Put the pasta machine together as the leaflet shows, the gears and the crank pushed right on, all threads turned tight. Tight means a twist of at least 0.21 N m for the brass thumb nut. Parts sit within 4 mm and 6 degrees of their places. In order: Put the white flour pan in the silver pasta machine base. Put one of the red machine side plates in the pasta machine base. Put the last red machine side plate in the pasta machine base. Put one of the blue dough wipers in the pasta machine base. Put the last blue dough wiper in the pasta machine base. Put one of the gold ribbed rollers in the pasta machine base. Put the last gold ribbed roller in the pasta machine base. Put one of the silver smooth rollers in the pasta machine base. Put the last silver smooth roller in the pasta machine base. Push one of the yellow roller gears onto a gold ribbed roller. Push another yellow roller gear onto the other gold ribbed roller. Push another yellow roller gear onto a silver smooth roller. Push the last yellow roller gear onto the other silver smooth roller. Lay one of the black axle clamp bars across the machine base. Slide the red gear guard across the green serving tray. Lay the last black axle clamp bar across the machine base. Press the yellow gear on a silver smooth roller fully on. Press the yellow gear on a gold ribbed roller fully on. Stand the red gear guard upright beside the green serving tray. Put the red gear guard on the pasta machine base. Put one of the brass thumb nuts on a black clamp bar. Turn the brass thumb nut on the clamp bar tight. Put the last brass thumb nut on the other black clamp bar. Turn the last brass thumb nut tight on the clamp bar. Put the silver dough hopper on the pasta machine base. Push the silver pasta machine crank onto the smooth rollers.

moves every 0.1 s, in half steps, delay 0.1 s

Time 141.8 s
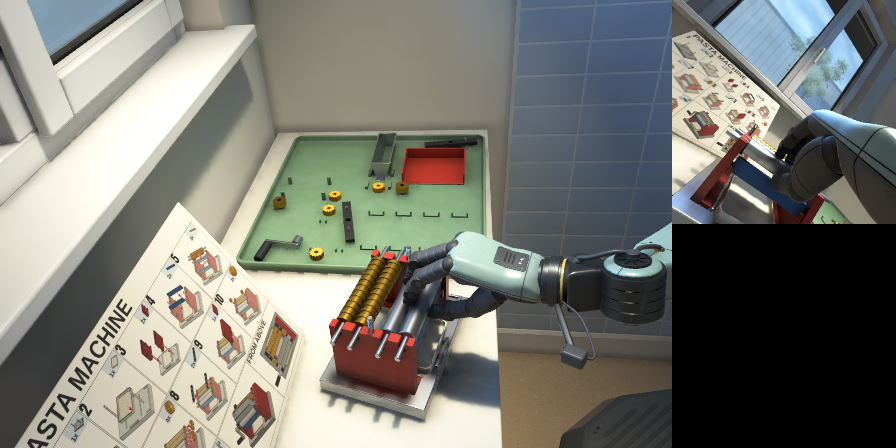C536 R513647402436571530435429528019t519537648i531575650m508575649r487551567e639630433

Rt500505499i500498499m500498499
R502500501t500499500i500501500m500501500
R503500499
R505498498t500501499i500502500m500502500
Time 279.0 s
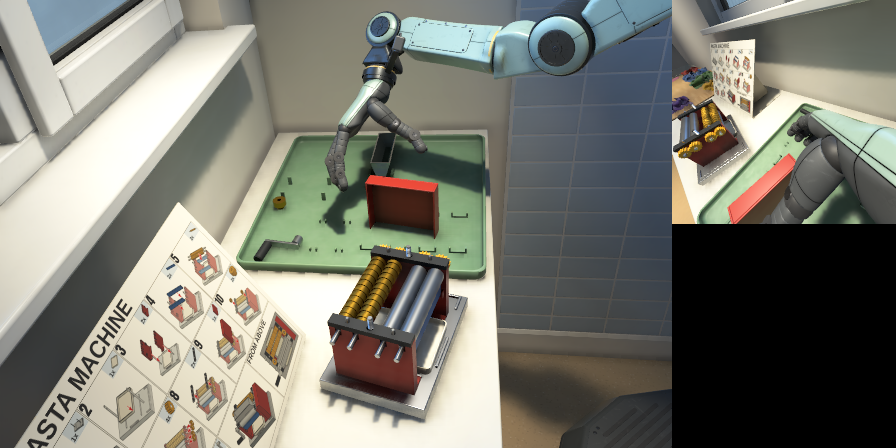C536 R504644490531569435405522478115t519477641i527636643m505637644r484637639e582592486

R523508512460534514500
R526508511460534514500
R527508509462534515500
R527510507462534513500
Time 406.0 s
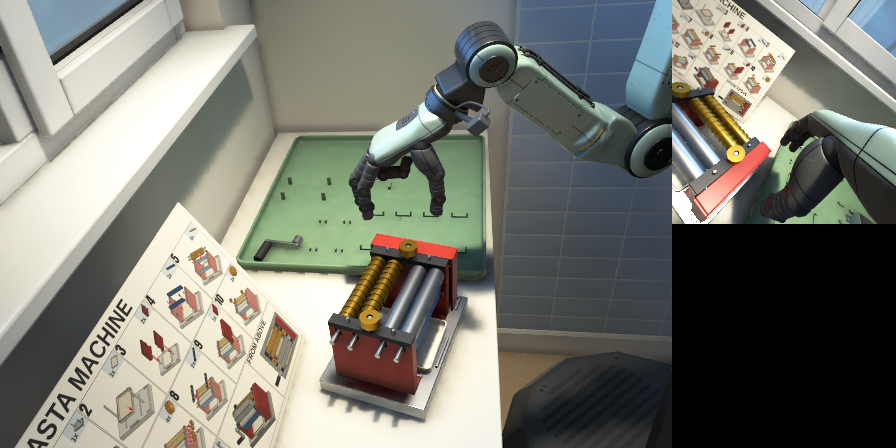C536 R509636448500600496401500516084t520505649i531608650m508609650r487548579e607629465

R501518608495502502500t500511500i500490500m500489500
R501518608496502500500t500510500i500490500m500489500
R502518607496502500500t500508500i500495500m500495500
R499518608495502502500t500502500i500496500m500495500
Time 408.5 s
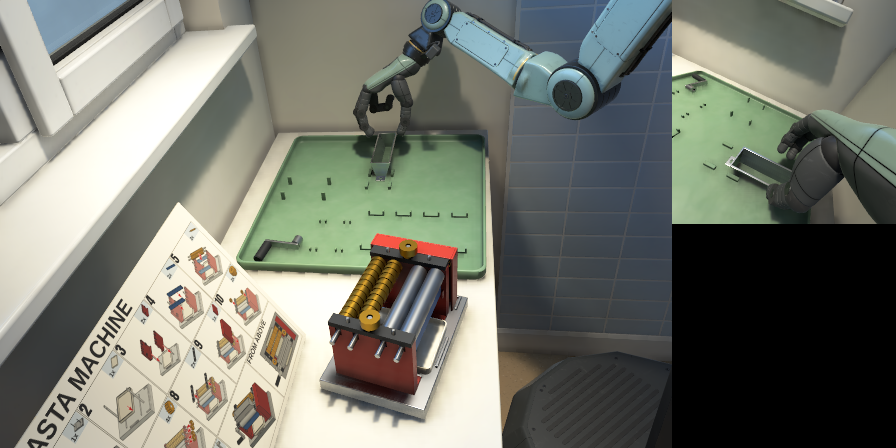C536 R508659554495597475402500520051t519521648i531591649m508591650r487548579e596620502

R496542490
R494546489500500500500t500502500i500499500m500498499
R496536490t500505500i500496500m500494499
R499520493m500495500
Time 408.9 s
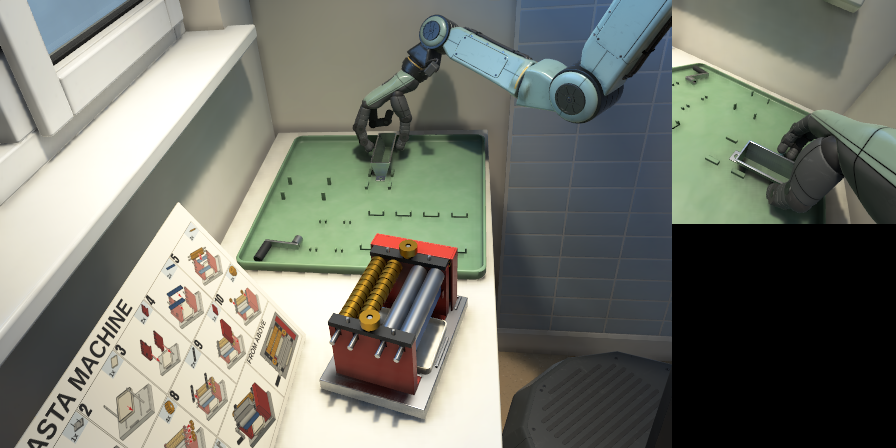C536 R507668551495597475402500519048t520522648i531589649m508589649r487548579e597621500

R499508497500500500500t500504500i500496500m500496500
Rt500503500i500497500m500496500
Rt500503500i500497500m500495500
Rt500503500i500497500
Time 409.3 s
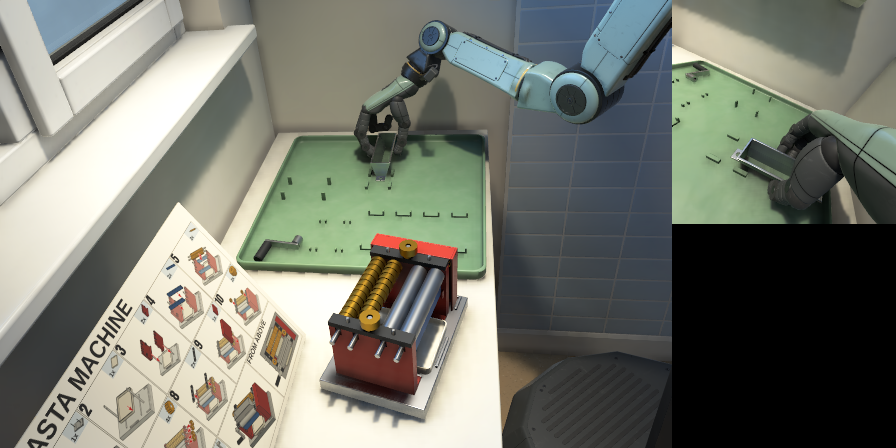C536 R507669551495597475402500519039t520526648i531585649m508584650r487548579e597621500

Rt500504500i500497500m500496500
Rt499500500i500497500m500495500
R502494501t500505499i500499500m500498499
R500486500t501518496i499493499m500492497r500501497
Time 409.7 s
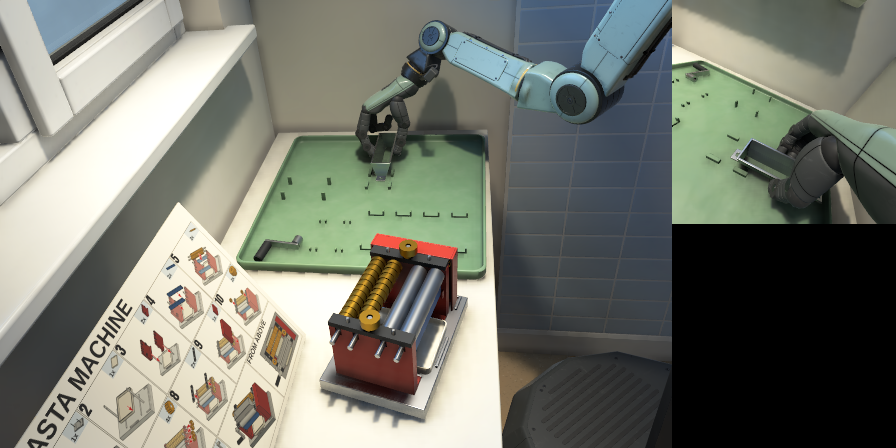C536 R507669551495597475402500519035t519527649i531583650m508580650r487548579e597621500

R500470500t503532491i498488497m499487495r500500496
R500456500t503534489i498485496m499485494
R500458500t503534488i498482495m499482493r500500497
R500468500t503533489r500500497
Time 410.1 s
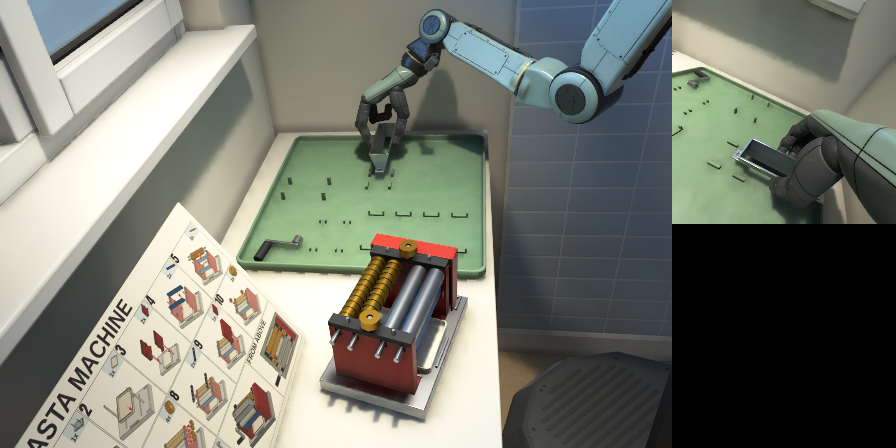C536 R507662551495597475402500520031t520532648i530583650m508580650r487548576e596621500

R500484500r500500497
Rr500501497
Rr500501497
hold
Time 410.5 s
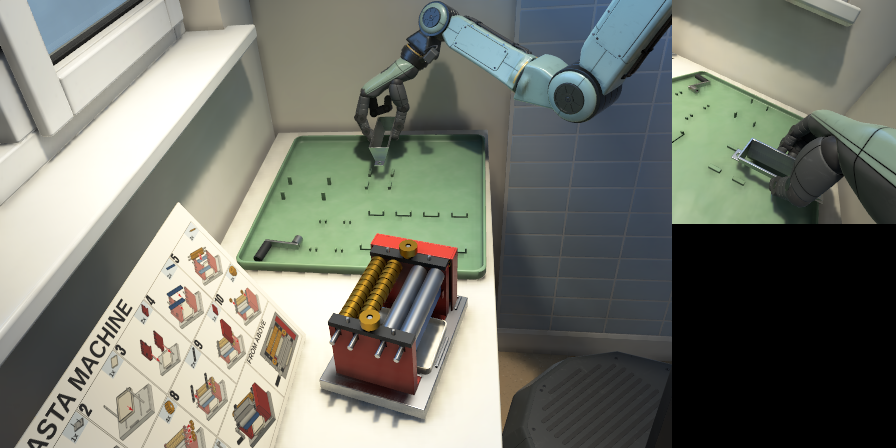C536 R507659551495597475402500519031t520531648i530582650m508580649r487549572e596621501

R501498498r500501497
R500494485
R498488467
R501480435500502500500r500502499
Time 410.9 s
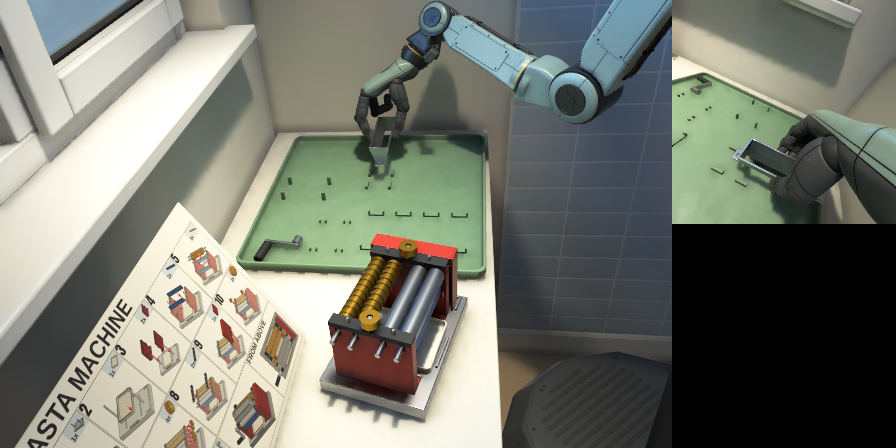C536 R507659549495597475402500519031t520531648i530582650m508580649r487550569e596621500

R501472408500504500500
R501466386497506501500
R503462378497506501500
R501460375498504499500
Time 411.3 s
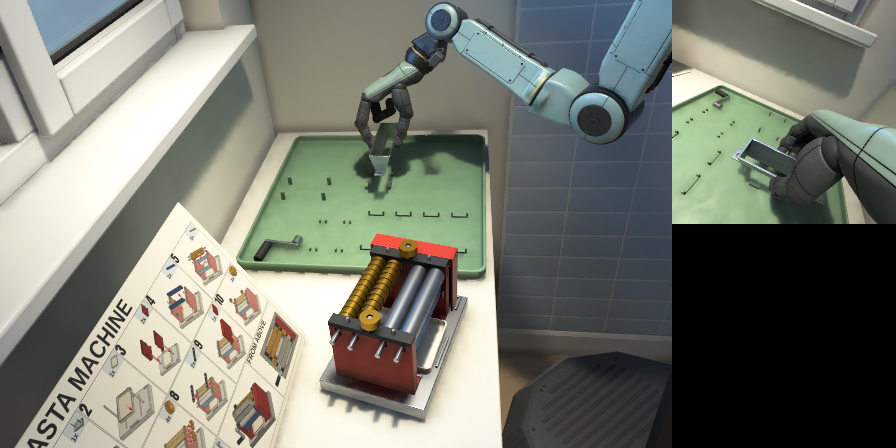C536 R507652527494597475403500523031t520531648i530582650m508580649r487552568e602626488

R501460377498504499500
R501462375497504501500
R501462375497504501500
R500462379497504501500
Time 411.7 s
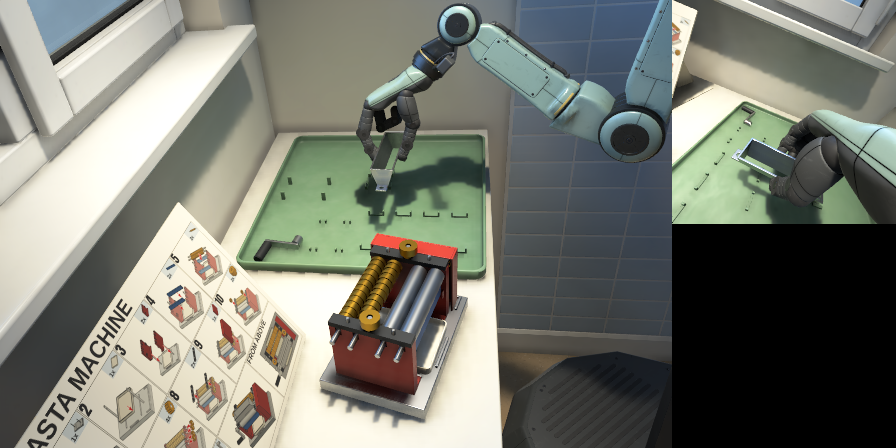C536 R508643500492597475404499527031t520531648i530582650m508580649r487552568e610629477

R499462381497504501500
R500464383497504501500
R501464386497504501500
R500466390498504499500
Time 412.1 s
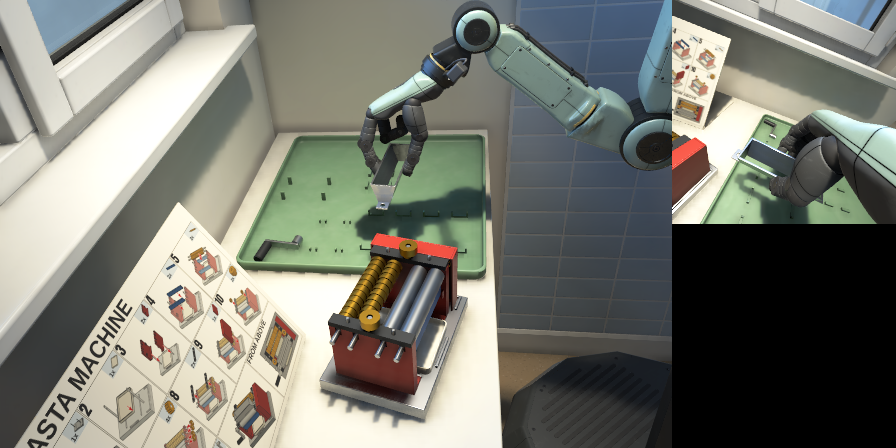C536 R508635473490596475405499531031t520531648i530582650m508580649r487552568e614630471

R502468390498504499500
R500472390497504501500
R500478390497504501500
R500484390498504499500
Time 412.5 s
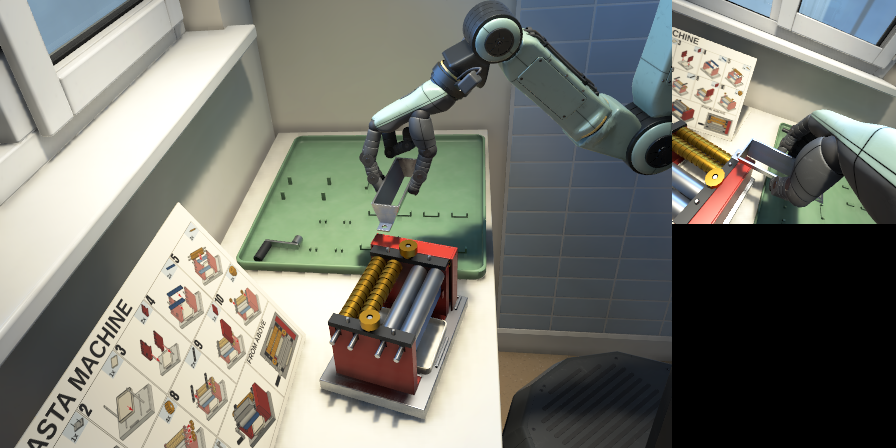C536 R508628448489596475406498535031t520531648i530582650m508580649r487552568e611629467

R501492386498504499500
R502500384497504501500
R500506383497504501500
R501512388497504501500
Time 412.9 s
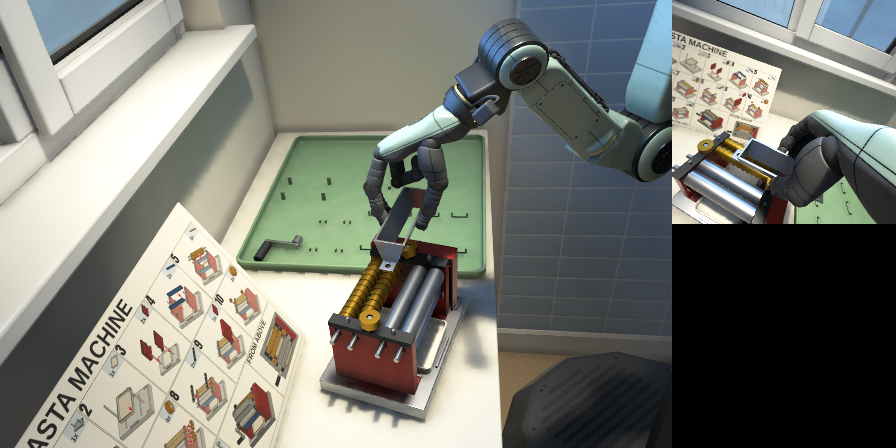C536 R508627423488596475408498538031t520531648i530582650m508580649r487552568e606628461

R502520412
R502526442498502499500
R501522472
R500514494
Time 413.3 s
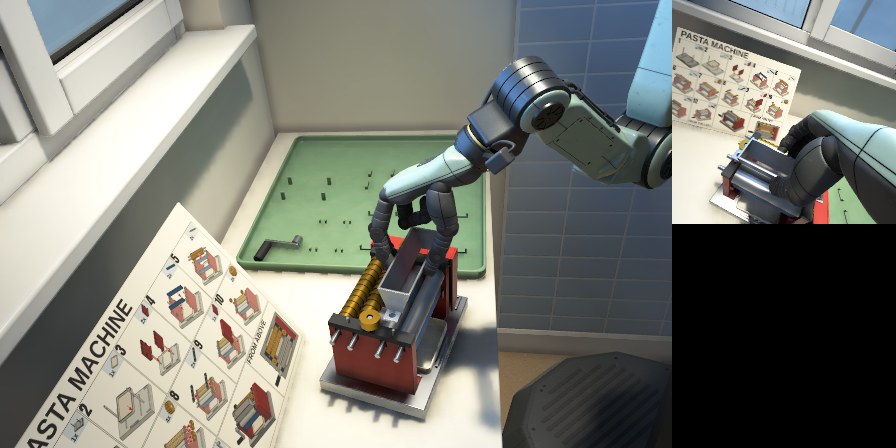C536 R509632405487596475409498541031t520531648i530582650m508580649r487552568e603627454

R499508502
hold
R500500500
hold
R502500501
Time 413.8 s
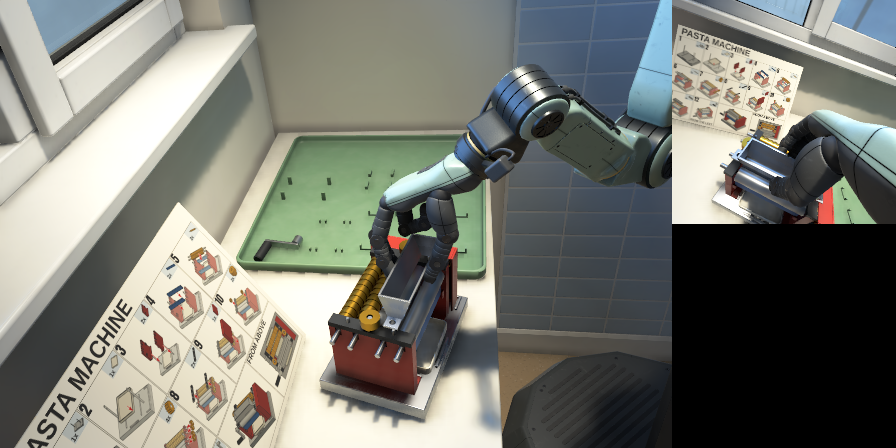C536 R509634405487596474409499541031t520531648i530582650m508580649r487552568e604627454

hold
hold
hold
R500502500
R500504500
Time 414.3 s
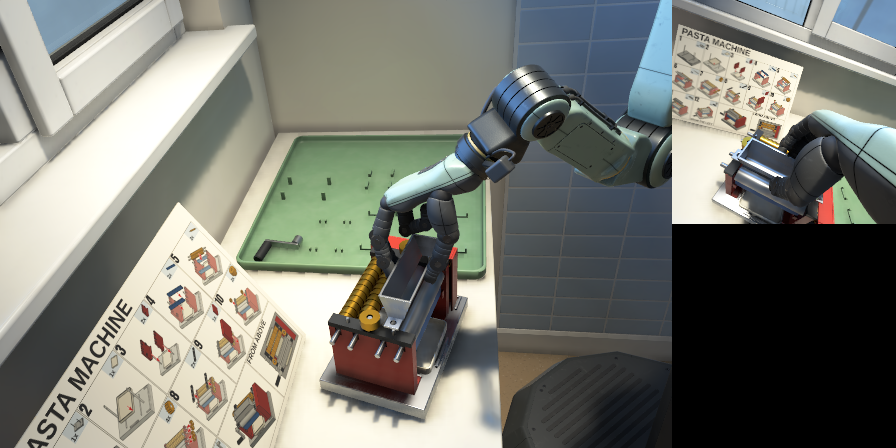C536 R509634405487596474409499541031t520531648i530582650m508580649r487552568e604627455

R500508500
R500510500
R500510500
R500510500
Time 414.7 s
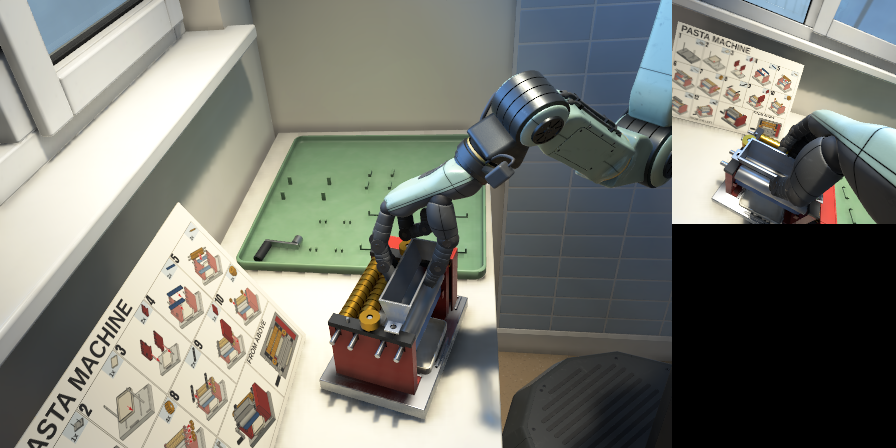C536 R509636405487596474409499541031t520531648i530582650m508580649r487552568e605627455

R502510501
R502510501
hold
hold
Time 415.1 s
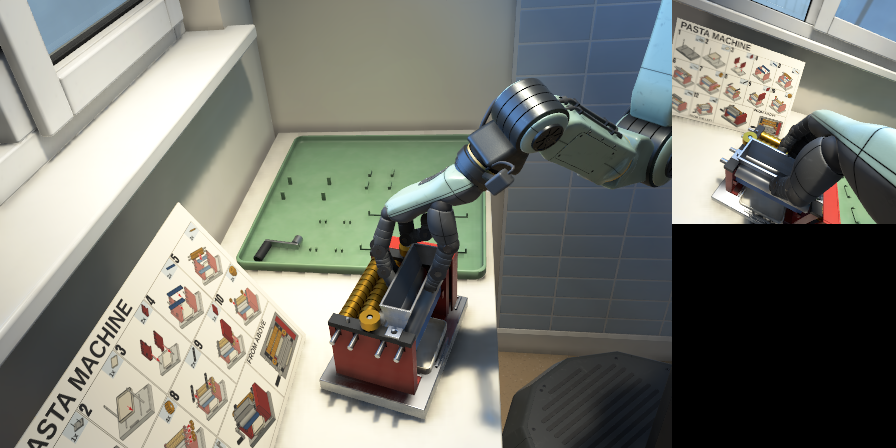C536 R509638405487596474409499541030t520531648i530582650m508580649r487552568e606628456

hold
Rt502530490i499484496m499485495
R500500500t501514497i499493499m500493498
Rt500499500i499500500m500499500
Ri499500500m500501500
Ri500501500
Rt500501500m500501500
R500494500t500499500i500502500m500502500
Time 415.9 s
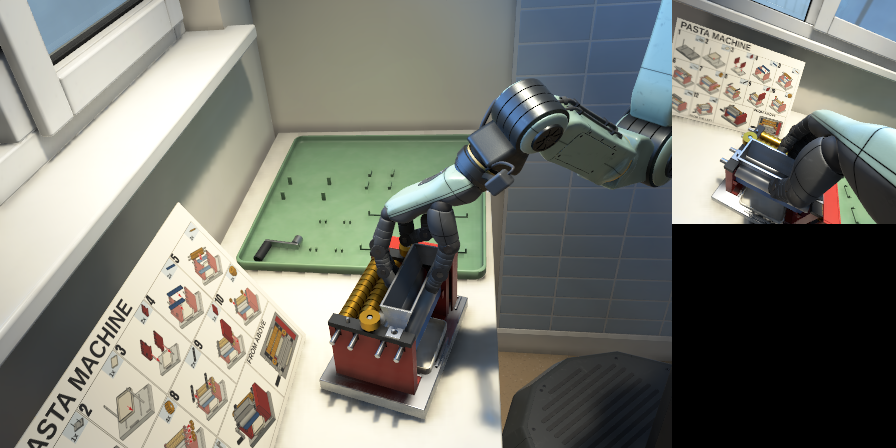C536 R509638405487596474409499541035t520528649i530584650m508581650r487552568e606628456

R500484500t500495500i500506500m500507500r500499502
R500470500t500492499i500509499m500509499r500498506
R500458500i501508499r500497508
R500460500t500497500i500503500m500503500r500498508
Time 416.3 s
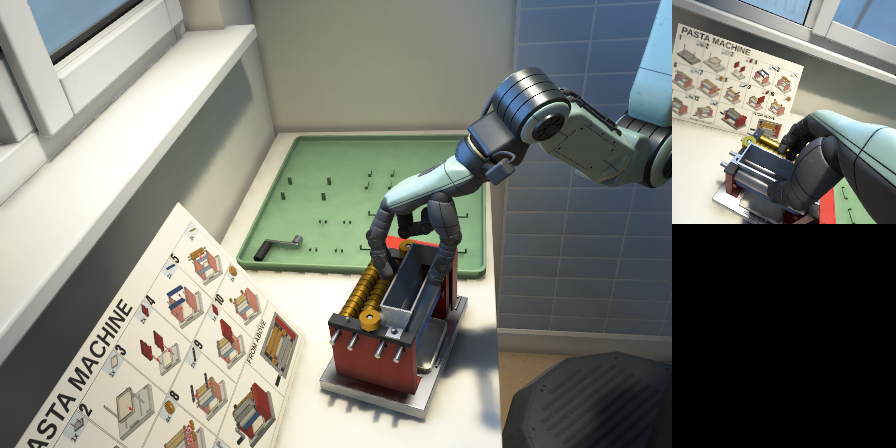C536 R509633405487596474409499541048t519523648i530591650m508589649r487550572e605627455

R500472500t500501501i500498501m500500501r500499506
R500486500
Ri500497500m500499500
hold
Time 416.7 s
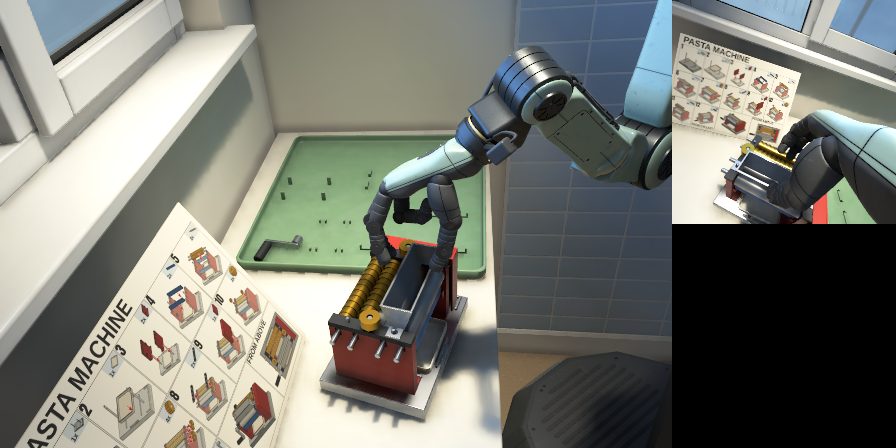C536 R509628405487596474409499541049t519522649i530590650m508590650r487549579e602626453

Rr500500501
hold
Rt500496500i499506501m500495498
Rt500486501i496517502m498480485
Rt500475501i494524501m499465462
Rt501474500i494527498m500471451
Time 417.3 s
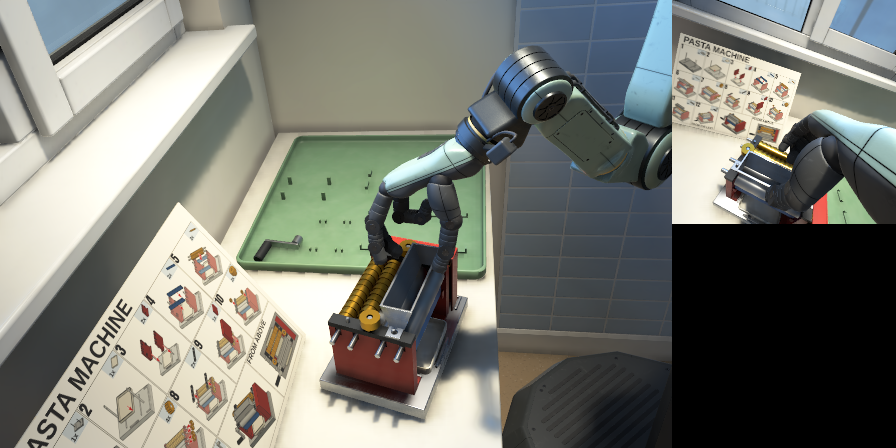C536 R509628405487596474409499541055t519514650i528601652m507575640r487549580e601626453

Rt500478497i493518497m502485458
Rt500488497i495510497m501497482
Rm500498492
Rm500500496
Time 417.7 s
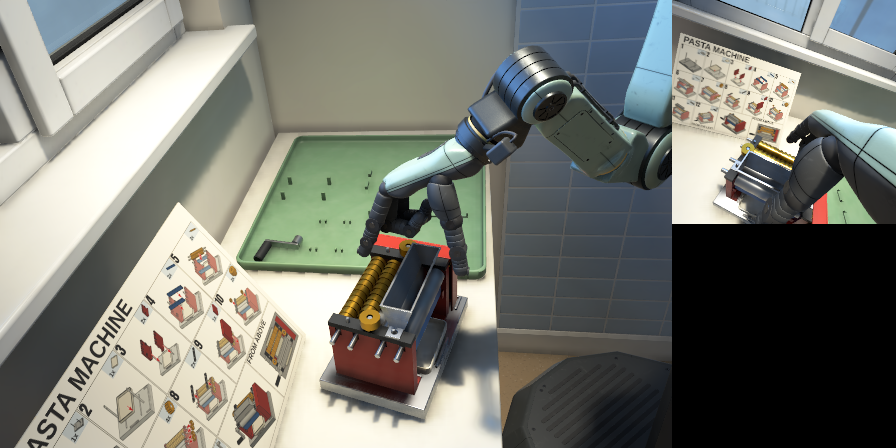C536 R509628405487596474409499541080t519488648i520623649m508553594r487549580e601626453

Rm500500496
Rt500506501i499500500
R492498510t500509501i499496500
R483496521t500512501i500493500
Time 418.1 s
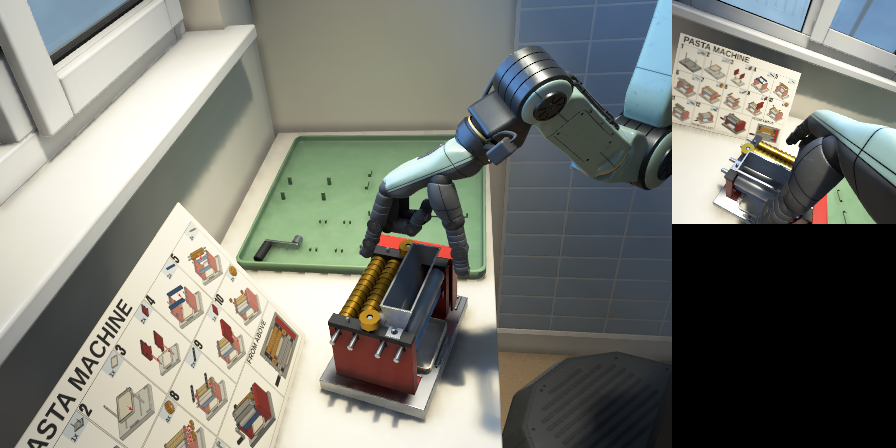C536 R509628405487596474409499541077t519490648i520620650m508552590r487549580e601626453

R465498542500498500500t500511501i500491500
R447500565t500511500i500491500
R434508581498498499500t500511500i500490500
R429520590497498501500t500511500i500489500
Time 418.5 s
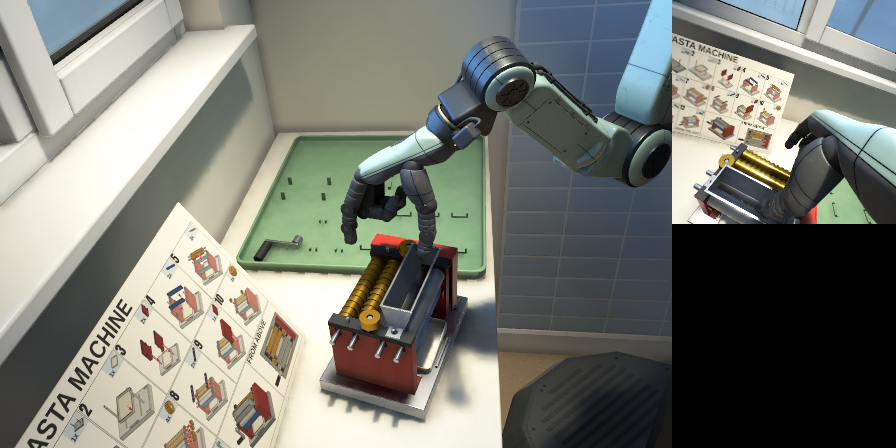C536 R499628416488596474408499539057t520505649i519609650m508552590r487549580e598626455

R425530593497498501500t500511500i500489500
R425538593499498502500t500510500i500490500
R426544591499498502500t500509500i500490500
R426548591499498502500t500509500i500489500
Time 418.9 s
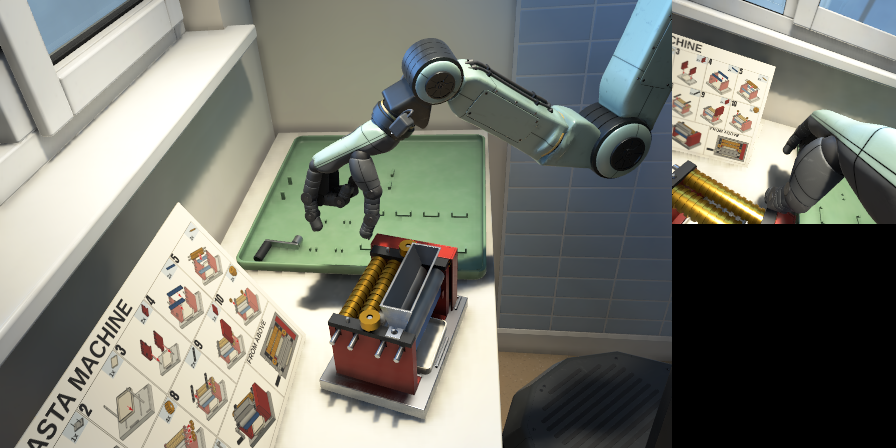C536 R483635436489595472407500537037t519518649i519595650m508552590r487549580e593625461

R426548591497498501500t500509500i500489500
R426548591t500510500i501489500
R426548591498500504500t500510500i501494500
R426548591498498504500t500503500i500494500
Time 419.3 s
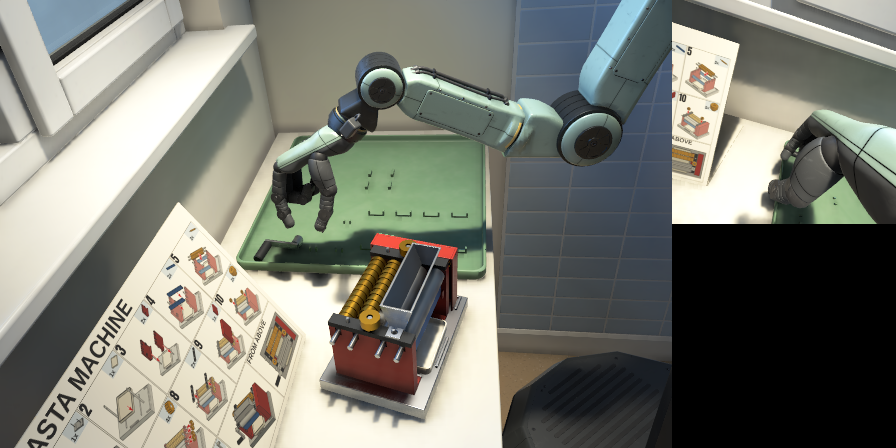C536 R466646456490595470406501535019t519529649i520582650m508552590r487549580e584622467

R427550589t500504500i500497500
R431548584499498502500t500505499i500493499r500500499
R443546565t500501500i500499500r500499500
R458542543t500501500
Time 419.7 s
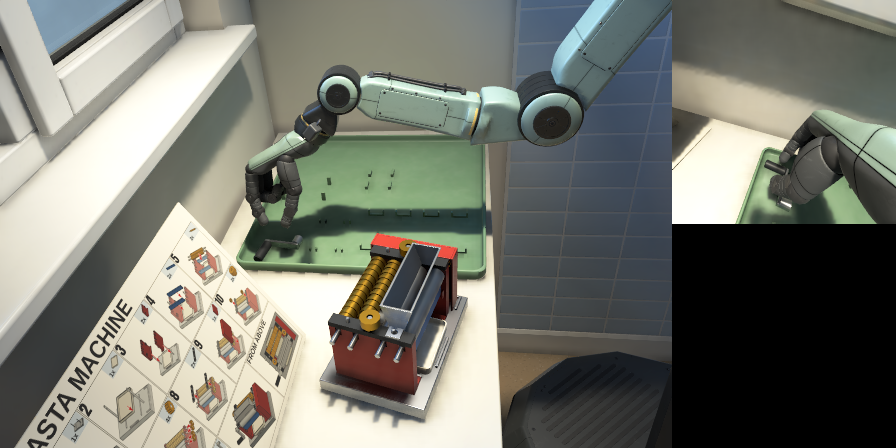C536 R450657475490594468406502533011t519535649i521576650m508552590r487549580e572616475

R476532521
R490520504
R497510497
hold
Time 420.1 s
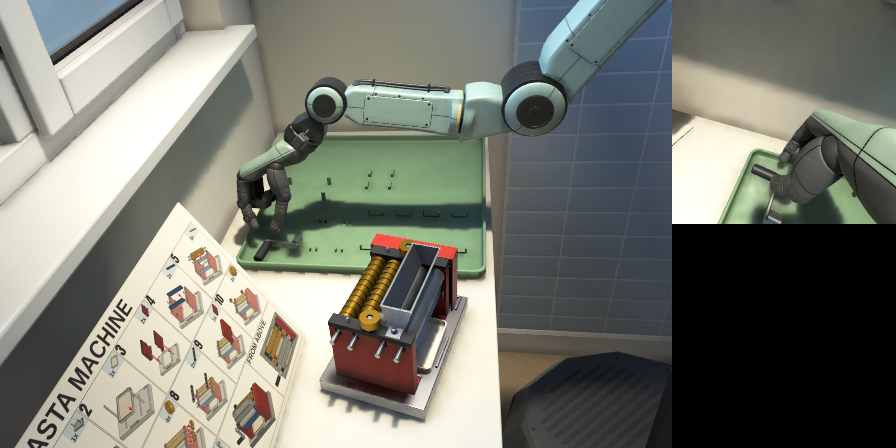C536 R446663480490594468406501533011t519534649i520578650m508552590r487548580e567612478

R499502497r500501500
hold
hold
R500510496
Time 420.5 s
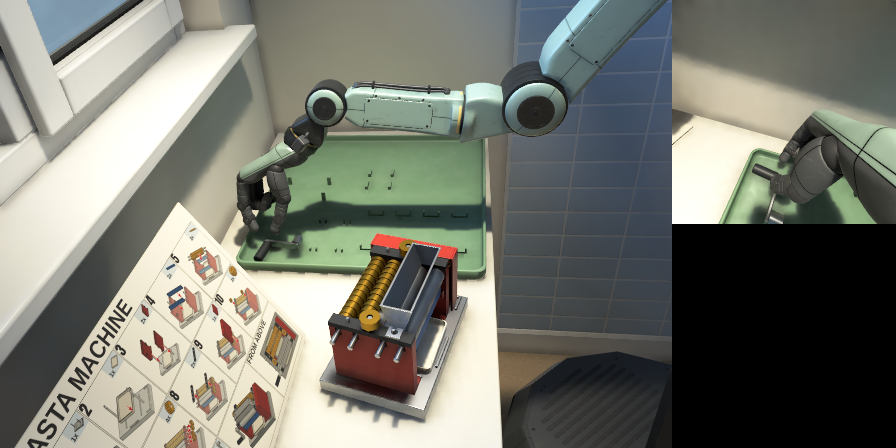C536 R446663479489594468406501533012t519534649i520578650m508552590r487549580e567612478

R499524491499498502500
R497538486
R496544483t500502500i500497500
R498532488t500506500i501494500
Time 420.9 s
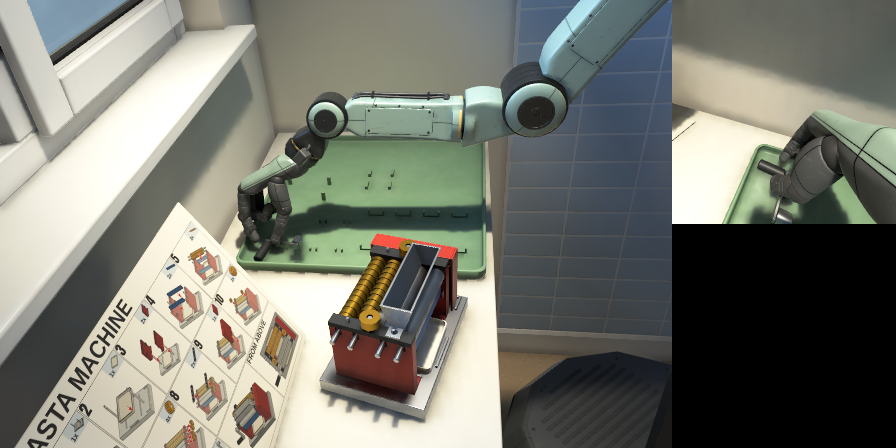C536 R445670477489594468405500532011t519534649i520578650m508552590r487549580e566612477

R500518494i501494500
R501508498500498500500t500505500i500499500
Rt500505500
R498506499500500500500t501511497i502486496m500500498r500500498
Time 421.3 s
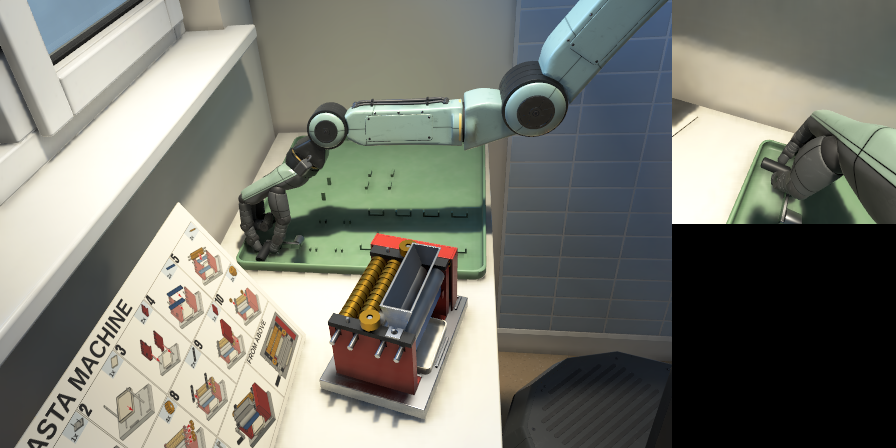C536 R445672476489594468405500532005t520539649i521574651m508552590r487549580e566612477

Rt502524491i505473490m500499496r500500496
R500506500t503533485i507464483
Ri506467484m500500496r500500496
R500500500t504534485i505466483m500500496r500500497
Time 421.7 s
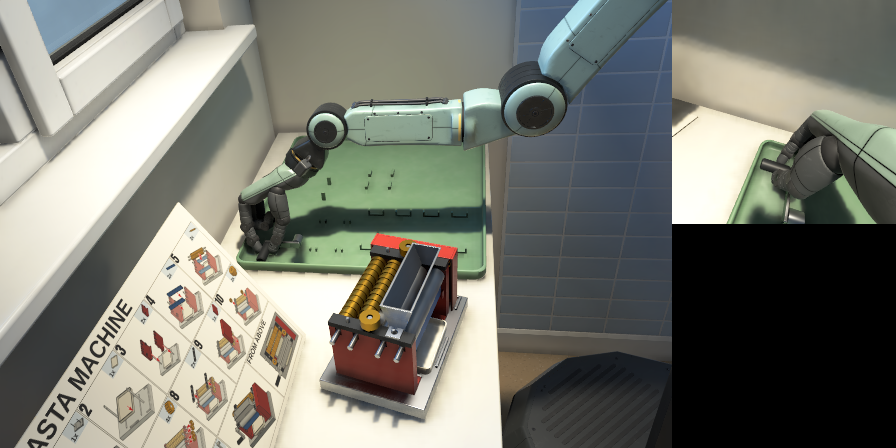C536 R445673475489594467405500532001t520541648i523570650m508552586r487549576e566612477

R500492500i506466484m500500496r500500497
R502472501m500500496r500500497
R500454500t504527489i505472488m500500496r500501497
R500456500t503520493i503479492m500500496r500501497
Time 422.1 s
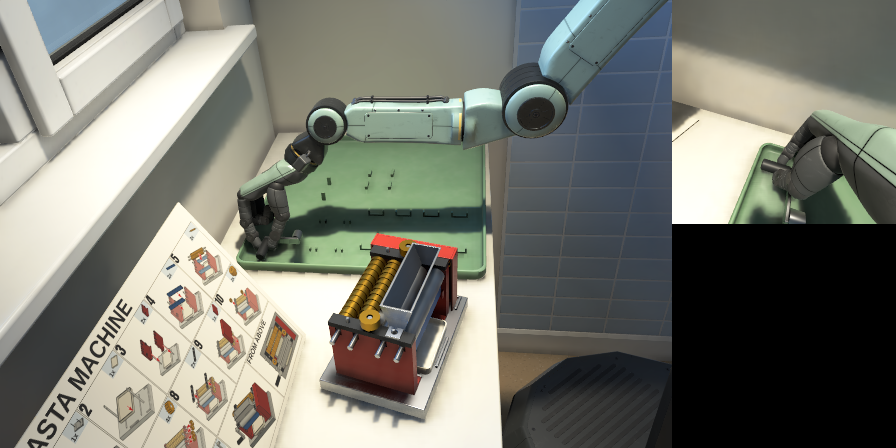C536 R445669475489594468405500532001t519541648i522570650m508552581r487549572e566612477

R500468500t503519494i503480493m500500496r500501497
Rt504522492i503477491m500501497r500501497
R500496500t505526490i505474489
Rt505530488i505471487m500502499r500501498
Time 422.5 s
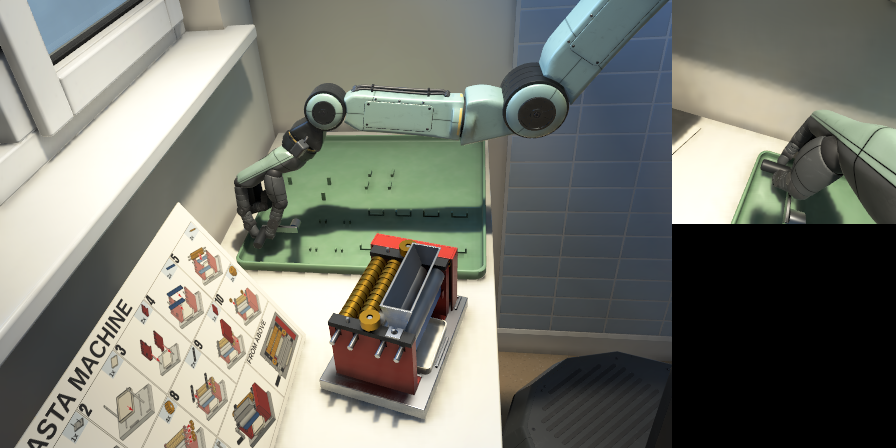C536 R445663475489594468405500532002t518541648i521570650m508553576r487550568e566612477

Rt505533486i506468485r500501499
R501500503t506534485i506466484
R505502513500504500500
R514504525498508499500
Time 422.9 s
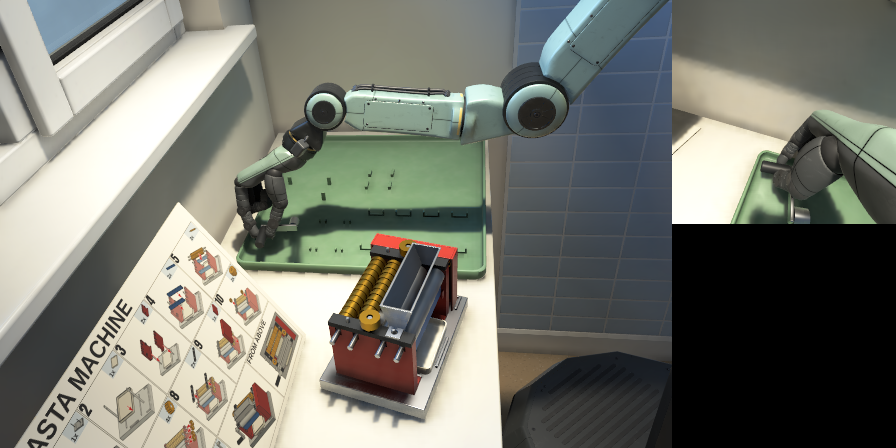C536 R445663476489594468405500532001t518541648i523570650m508554576r487551567e566612477

R523508540498512499500
R528514548499516497500
R524524542501514498500
R518530531501510498500t508533485
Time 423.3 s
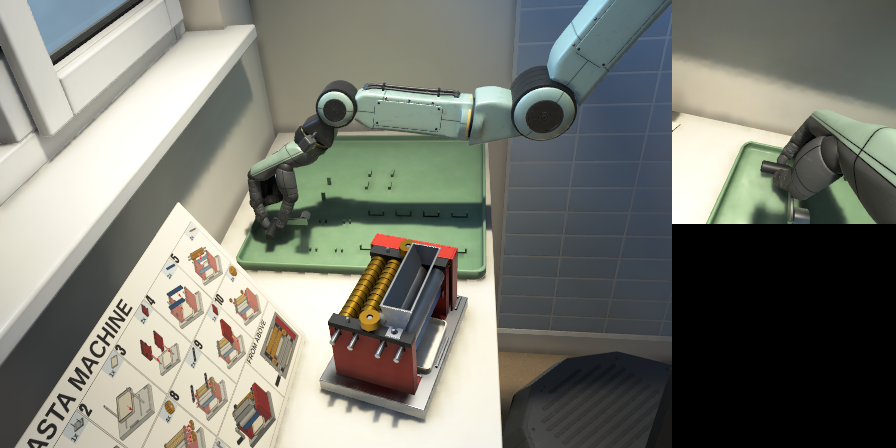C536 R450666485487594468409502542001t518542648i522570650m508554576r487551567e571615478

R508530516
R503526503500502500500
R500514500
R502508501
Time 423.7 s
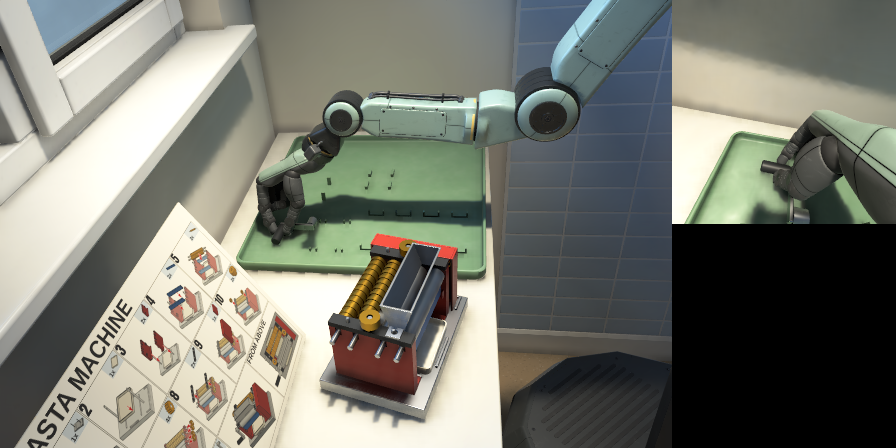C536 R451672488486594468411502545001t518542648i522570650m508554576r487551567e573616479

hold
Rt509533486
hold
hold
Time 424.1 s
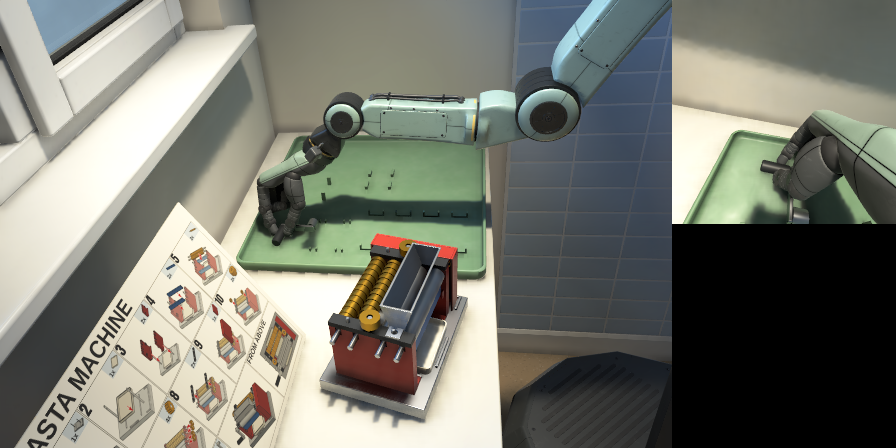C536 R451672488486594468411502545002t519542648i522570650m508554576r487551567e573616479

Rt504518494i502482493
Rt499500500i500499500
Rt499500500i500501500
Rt500500499
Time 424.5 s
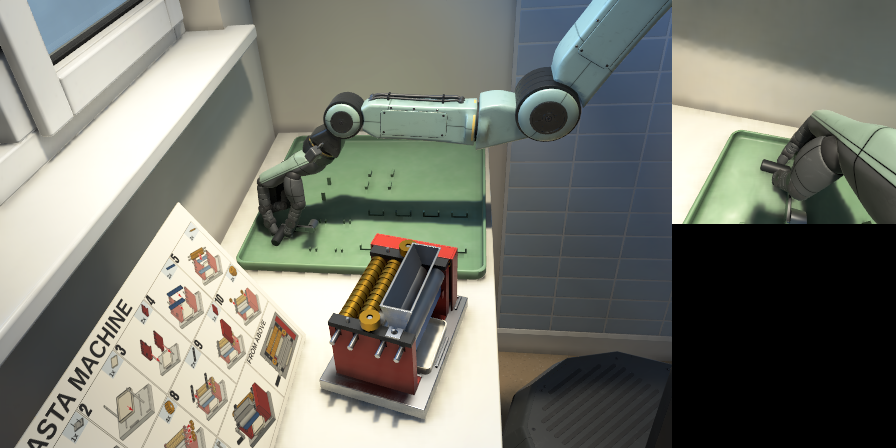C536 R451672488486594468411502545004t519540649i522571651m508554576r487551567e573616479

Rt500500499i500501499
R500500500
R502494501t500496500i500505500m500500501r500500501
R502484505t501494501i499507500m500501504r500498506
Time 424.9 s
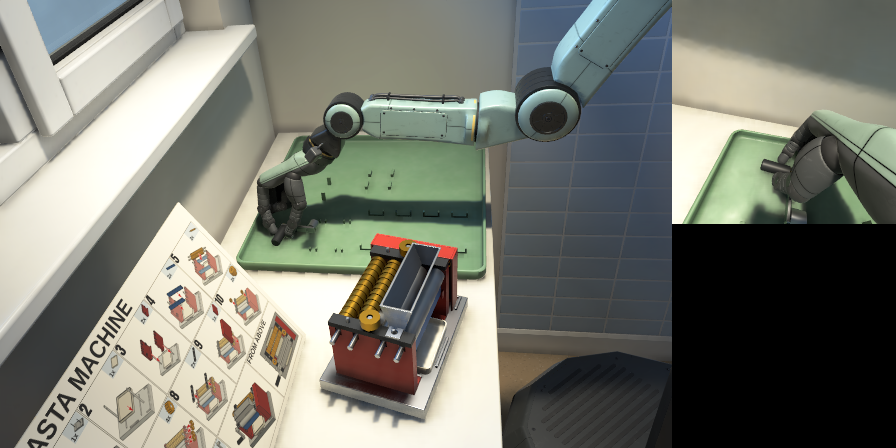C536 R452673488486594468411502545006t518539648i522573650m508554576r487551567e573616479

R504468510t501495501i498505500m500498508r500497508
R507456516t501498501m500500507r500497508
R505458515i499499500m500498508r500499506
R503468510t500501500m500499506r500500504
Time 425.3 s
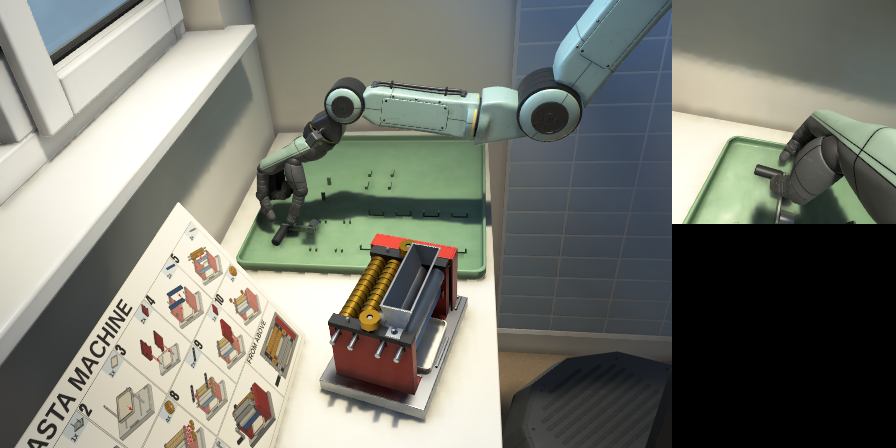C536 R453665491486594469411501545014t519533649i520579650m508553583r487548576e574616480

R500484504r500500503
Rm500500503
R500500500r500500501
hold
hold
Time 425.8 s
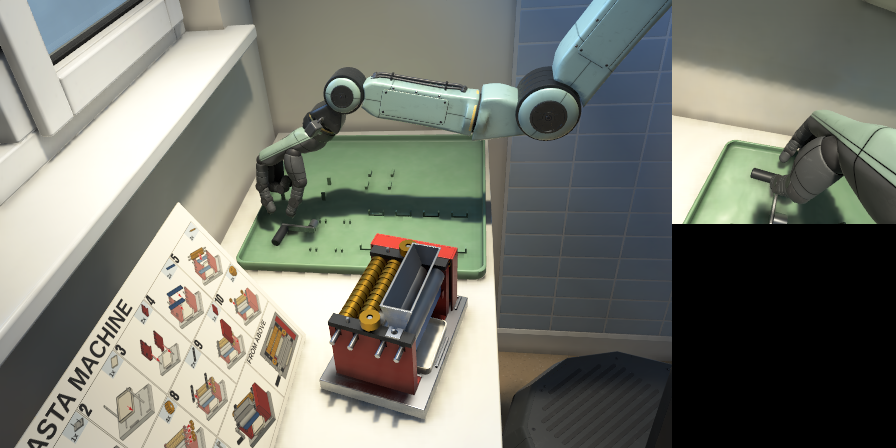C536 R453662491486594468411502545012t519534649i520578650m508552590r487548580e574616480

Rt500495501i500507502m499500505
Rt500481503i499522503m498506526
Rt500465501i506534501m498533550
Rt501462498i506533498m500560551
Rt500470496i505524496m502560532
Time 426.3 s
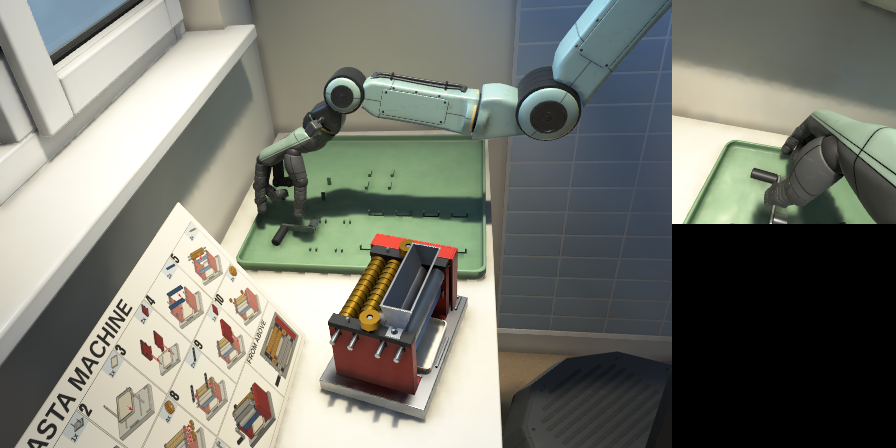C536 R453662491486594468411502545058t519509651i523606653m507568630r487548580e574616480

Rt500484497i506514497m501540511
Ri505507498m501521501
hold
Rt500502500i501497500m500499499
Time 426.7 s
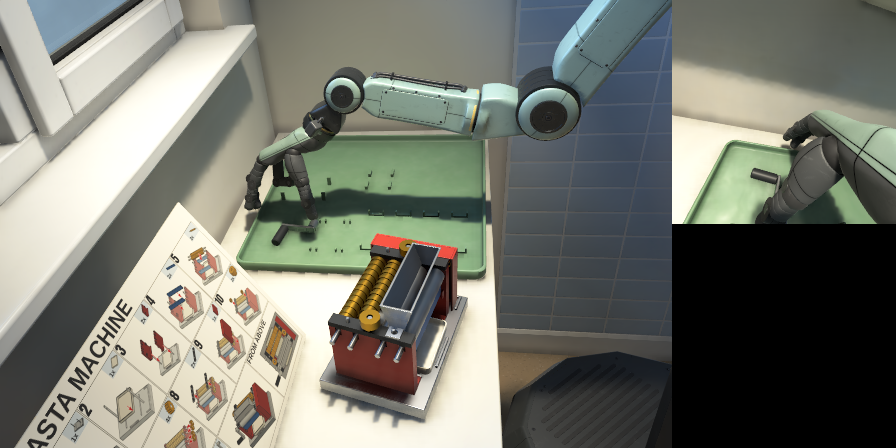C536 R453662491486594468411502545115t519487648i530624649m508623650r487548580e574616480

R500498496503498497500t500505501i500493501m500492500
R497494490510496496500t500508501i500490501m500488500
R494490482518494494500t500510501i500489500m500489500
R491488475523490490500t500511500i500489500m500489500
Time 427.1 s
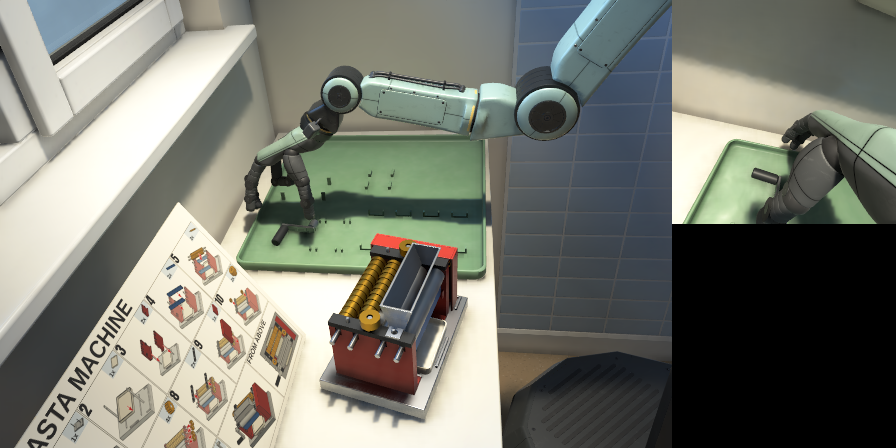C536 R453661490489596473410501543102t520494649i531616650m508615650r487548580e573616480

R489488469531488489500t500511500i500490500m500489500
R487492469531488489500t500511500i500490500m500489500
R491502475525490491500t500511500i500489500m500489500
R494508482518494492500t500511500i500489500m500489500
